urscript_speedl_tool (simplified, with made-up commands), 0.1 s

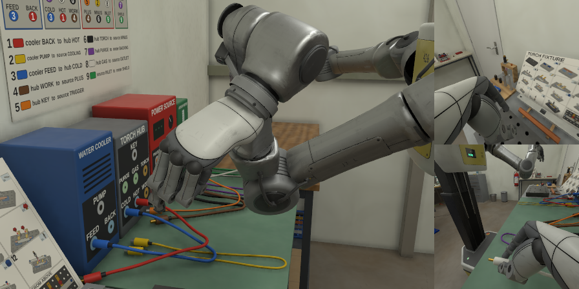R 180 438 1342, 59 80 -7, -16 3 -99, 1, tips 17 39 134, 18 63 135, 7 48 68, -11 46 60. L -55 211 509, -31 91 28, 62 -3 78, 16, tips 15 -28 134, 16 -74 135, 7 -47 80, -11 -44 71. Base. Camera 507, 0 27 96, 100 0 0

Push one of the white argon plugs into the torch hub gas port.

right: speedl(in_tool([0.072, 0.032, -0.207, -0.39, 0.04, 0.49]), a=5)
right: rq_move(254)
right: set_thumb([0.005, 0.025, -0.020])
right: set_index([0.007, -0.024, -0.023])
right: set_middle([0.000, 0.000, 0.000])
right: set_ring([0.000, 0.000, 0.000])
left: speedl(in_tool([0.000, 0.000, 0.000, 0.00, 0.00, 0.00]), a=5)
left: rq_move(215)
left: set_thumb([0.000, 0.000, 0.000])
left: set_index([0.000, 0.000, 0.000])
left: set_middle([0.000, 0.000, 0.000])
left: set_ring([0.000, 0.000, 0.000])
set_base([0.000, 0.000, 0.00])
